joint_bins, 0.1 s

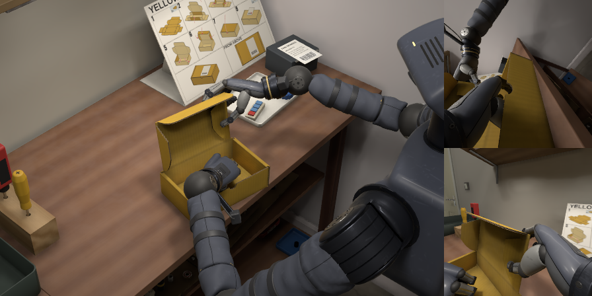R joints 38 33 -34 89 71 -34 12, 658 -100 144, 22 70 -68, 88 15 44, 41, tips 17 18 125, 24 74 125, 6 74 125, -10 40 66, -21 39 60. L joints 33 18 -41 88 66 -50 -71, 574 -20 15, 49 -26 -83, 7 96 -26, 36, tips 5 -23 121, 23 -75 125, 6 -75 125, -10 -40 66, -21 -39 59. Torso joints 665. Base. Camera -268 970 1227, 49 -58 -64, -76 -65 1

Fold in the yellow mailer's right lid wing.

118 139 133 144 126 129 136 101 128 128 128 128 128 128 128 128 128 128 128 128 128 128 128 128 128 128 128 128 128 128 115 128 128 128 128 128 128 128 128 128 128 128 128 128 128 128 128 128 128 128
